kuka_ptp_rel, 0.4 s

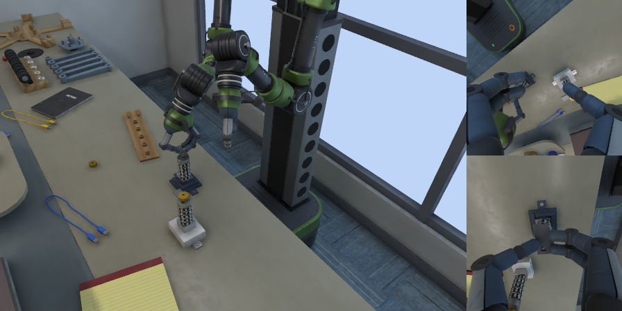R joints -45 18 90 -28 -79 -137, 497 124 129, 0 -1 -100, -100 0 0, 12, tips 0 -15 128, 12 14 131, -12 14 130. L joints 5 3 135 -28 -106 -150, 443 302 262, 0 0 -100, 64 77 0, 55, tips 0 37 134, 12 -35 135, -12 -36 135. Torso joints 636. Base. Camera 908 948 848, -46 -62 -63, -81 59 1

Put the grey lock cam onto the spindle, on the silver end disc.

R: PTP_REL {A1 0.02, A2 -0.04, A3 -0.25, A4 -0.02, A5 0.26, A6 0.12}
R: GRIP(0.0)
L: GRIP(55.1)
